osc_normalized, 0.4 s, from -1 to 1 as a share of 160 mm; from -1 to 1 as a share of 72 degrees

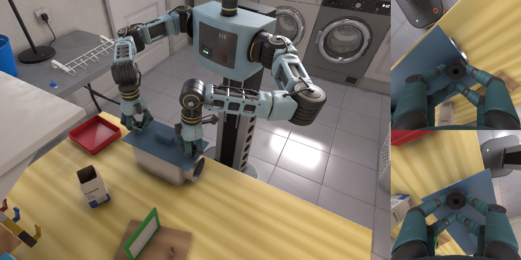R 534 8 154, 1 8 -100, -99 16 1, 27, tips 19 -21 130, 19 22 131, -19 6 125, -19 -6 125. L 485 215 154, 7 -3 -100, 39 92 0, 27, tips 18 21 131, 19 -22 131, -19 -6 126, -19 7 126. Base. Camera 840 606 756, -51 -51 -69, -71 71 -1

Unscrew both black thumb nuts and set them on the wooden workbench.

[-0.078, -0.049, 0.001, 0.002, -0.002, 0.642, 0.79, -0.004, -0.016, 0.011, 0.000, 0.023, 0.013, 0.000, 0.021, 0.016, 0.000, -0.020, 0.014, -0.024, 0.087, 0.001, -0.002, 0.001, 0.632, 0.79, -0.001, 0.028, 0.013, 0.000, -0.043, 0.019, 0.000, -0.046, 0.019, 0.000, 0.047, 0.021, 0.000, 0.000, 0.000]
